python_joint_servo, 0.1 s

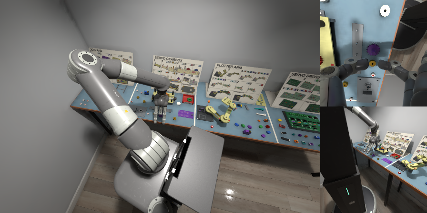R joints 14 60 -67 130 58 65 101, 185 -367 82, -1 4 -100, -33 94 4, 19, tips 0 -22 157, 30 120 161, 0 20 160, -30 123 159. Torso joints 866. Base. Head -64 56. Camera -29 93 873, 25 -50 -83, -90 -44 0
arm.servo_j([0.245, 1.049, -1.161, 2.265, 1.013, 1.137, 1.760])
arm.gripper.move(0.019)
arm.move_thumb(0.000, -0.022, 0.157)
arm.move_index(0.030, 0.120, 0.161)
arm.move_middle(0.000, 0.020, 0.160)
arm.move_ring(-0.030, 0.123, 0.159)
torso.move(0.866)
base.move(0.000, 0.000, 0.000)
head.move(-1.117, 0.976)

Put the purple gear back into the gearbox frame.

arm.servo_j([0.251, 1.058, -1.148, 2.268, 1.027, 1.132, 1.753])
arm.move_index(0.030, 0.123, 0.158)
arm.move_middle(0.000, 0.021, 0.160)
arm.move_ring(-0.030, 0.125, 0.156)
